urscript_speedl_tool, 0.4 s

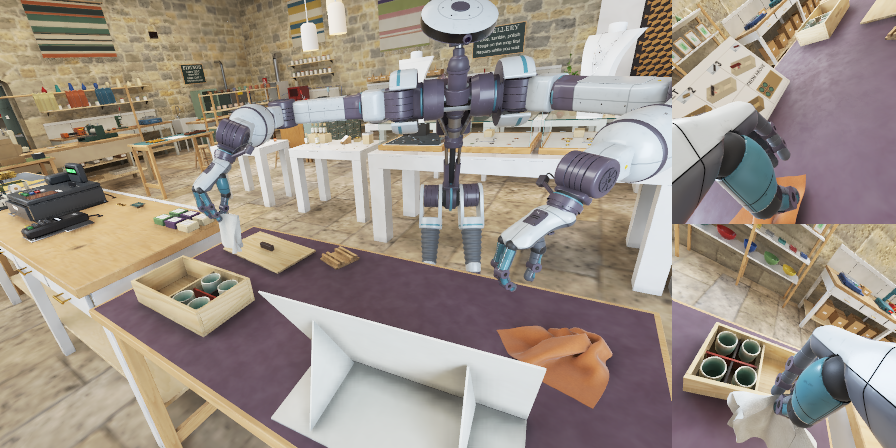R -404 347 986, 2 100 1, -77 2 -63, 0, tips 21 47 153, 33 63 155, 5 61 155. L 362 448 655, -1 100 -1, 96 1 29, 40, tips 21 -28 153, 30 -88 155, 6 -88 154. Base. Camera 1421, -4 39 92, 99 11 0

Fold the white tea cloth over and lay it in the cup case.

speedl(in_tool([-0.154, 0.019, 0.121, -0.03, -0.02, -0.47]), a=5) # right
rq_move(255) # right
set_thumb([0.000, 0.000, 0.000]) # right
set_index([0.000, 0.000, 0.000]) # right
set_middle([0.000, 0.000, 0.000]) # right
speedl(in_tool([0.000, 0.000, 0.000, 0.00, 0.00, 0.00]), a=5) # left
rq_move(169) # left
set_thumb([0.000, 0.000, 0.000]) # left
set_index([0.000, 0.000, 0.000]) # left
set_middle([0.000, 0.000, 0.000]) # left
set_base([0.000, 0.000, 0.000])
